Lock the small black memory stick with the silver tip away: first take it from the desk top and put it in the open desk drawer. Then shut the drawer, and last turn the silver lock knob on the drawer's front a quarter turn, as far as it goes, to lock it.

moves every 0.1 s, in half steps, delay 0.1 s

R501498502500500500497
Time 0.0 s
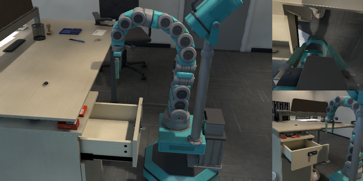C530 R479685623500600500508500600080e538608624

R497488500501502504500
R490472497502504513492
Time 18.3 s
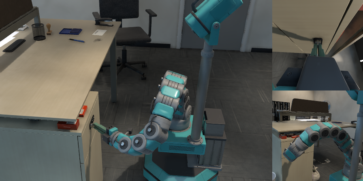C530 R454713542429511569501401517004e536662520

R498498501465500504500
R498498501464500505500e494458532
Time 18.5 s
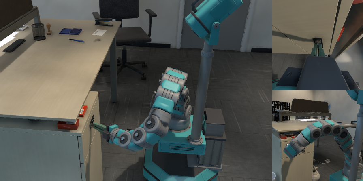C530 R454713541429517568502404527004e536659521

R498498501462502503500
R500496500462502503500
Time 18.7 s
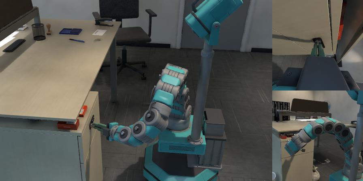C530 R454713541428526565503409541004e536654525

R498496501462500503500
R498496501462500503500
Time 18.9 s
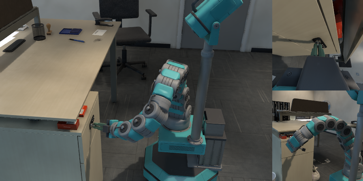C530 R454714541428537559504418557004e537647532

R498496501465502504500
R498496501465502504500
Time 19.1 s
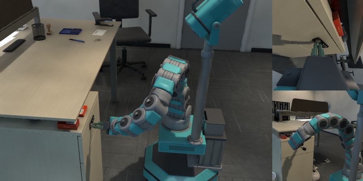C530 R454714541427544553505427568004e538643537

R498496501464502502500
R498496501464502502500
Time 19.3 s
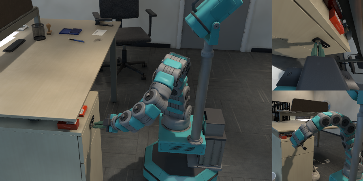C530 R454714541427549548506434575004e538641539

R498496501465502504500
R498496501464502505500e505474546
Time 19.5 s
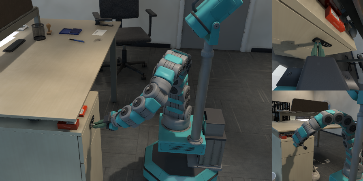C530 R454714541427554541506446584004e539638544

R498496501462502503500
R500496503464502502500
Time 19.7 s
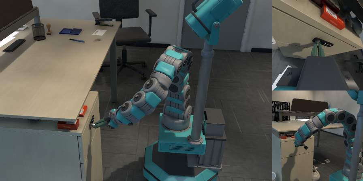C530 R454714541426560530507462592004e540633553

R500496503464502502500
R500496503465502504500e511486542
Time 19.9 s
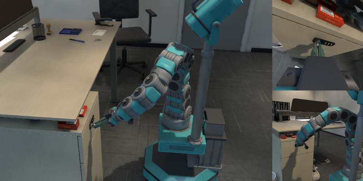C530 R454714541425562524507472596004e541632555

R500496503465502504500
R500494503465502504500e509492538
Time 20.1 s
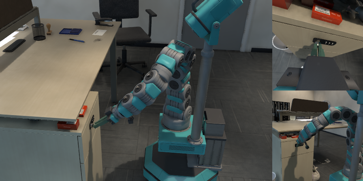C530 R454714541424564515508486599004e543631560

R498494504471502502500
R498494504478502501500
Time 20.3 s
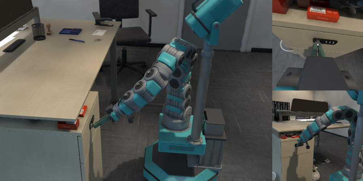C530 R454714541424564506508499600004e544630565

hold
hold
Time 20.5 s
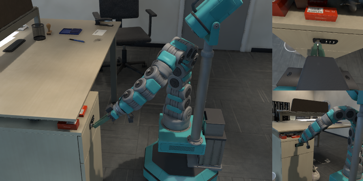C530 R454714541424565503507504600004e545629567

R498496504497502502510
hold
hold
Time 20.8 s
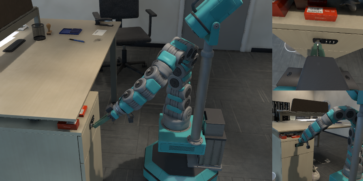C530 R454714541424565503508504600004e545630567

hold
hold
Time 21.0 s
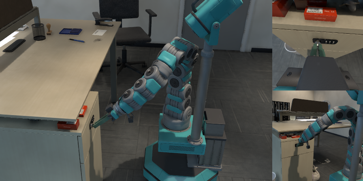C530 R454714541424564503508505600014e546630567

hold
R502498499499500498529
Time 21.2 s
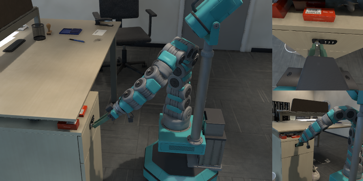C530 R453714541423564503508505600014e546630567

R513494500498500494500
R527488500498500487535
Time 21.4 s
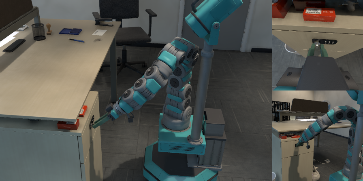C530 R454713541424565503508506599023e545629567

R543482500498500477500e456464568
R554480502499500468531e446464578
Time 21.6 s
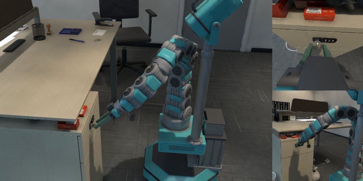C530 R456712541427568502508506599041e544627572

R558478501499502468500e449474569
R560476500499502468521e455482557
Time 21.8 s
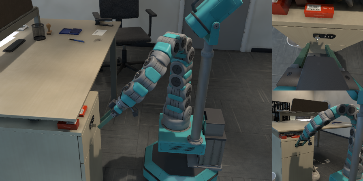C530 R462710541435576501509506599059e538623581

R554482502500500470500
R541486501500500477500
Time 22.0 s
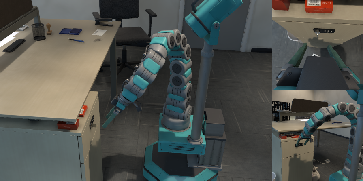C530 R469707541444583500510506599077e534620588

R524490502499502486500
R510496500501500494500
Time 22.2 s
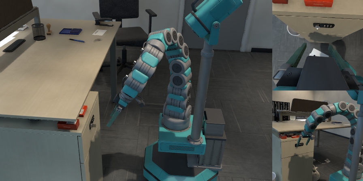C530 R474706541452588500510506599080e531619592

hold
hold
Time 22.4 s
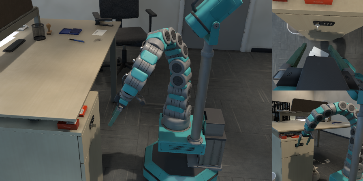C530 R475705540454589500510506599080e530619592

hold
hold
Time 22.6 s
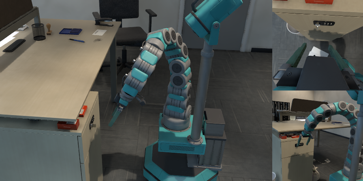C530 R475705540454589500510505599080e530619592

hold
hold
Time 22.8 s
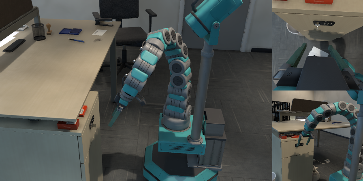C530 R475705540454589500510505599080e530619592

hold
hold
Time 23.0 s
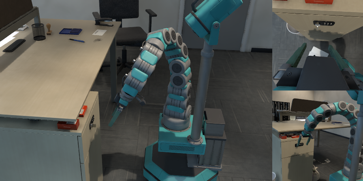C530 R475705540454589500510505599080e530619592

hold
hold
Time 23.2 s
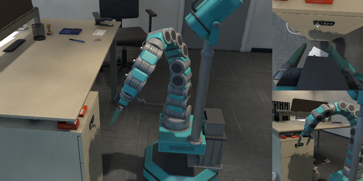C530 R475705540454589500510505599080e530619592

hold
hold
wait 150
done
